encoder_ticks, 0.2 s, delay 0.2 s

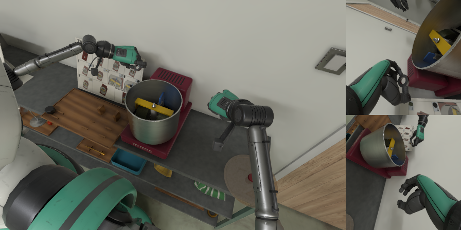R joints 20 81 0 117 92 -61 -53, 482 -330 361, 53 -22 -82, 36 93 -1, 20, tips 15 30 124, 24 64 125, 6 64 125, -10 41 66, -21 39 59. L joints 62 46 -53 98 78 -43 -44, 599 94 305, 58 -13 -80, -21 93 -30, 18, tips 17 -23 107, 17 -69 108, 6 -45 63, -10 -43 55, -22 -42 50. Torso joints 336. Base. Camera 39 -325 833, 58 23 -78, 46 -89 8
2274,2967,2044,3375,3099,1358,1445,20,15,30,124,24,64,125,6,64,125,-10,41,66,-21,39,59,2749,2572,1442,3160,2938,1561,1548,18,17,-23,107,17,-69,108,6,-45,63,-10,-43,55,-22,-42,50,336,0,0,2048

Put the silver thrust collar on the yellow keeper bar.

2272,2969,2047,3376,3101,1357,1446,20,14,29,124,25,65,125,6,64,125,-10,40,66,-21,39,59,2738,2479,1423,3224,2751,1572,1807,3,18,-28,105,18,-62,106,6,-45,63,-10,-44,55,-22,-42,50,335,0,0,2048
